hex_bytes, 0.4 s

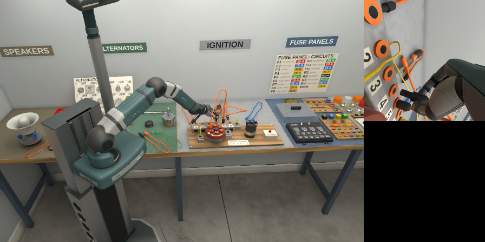R 207 918 1336, 78 62 2, 0 -3 100, 5, tips 15 32 124, 16 59 125, 7 45 62. Base. Camera 1895, -1 58 81, 100 2 0

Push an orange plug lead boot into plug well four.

8647F48507D377A7DAFFF800800800800800800800800800800800800
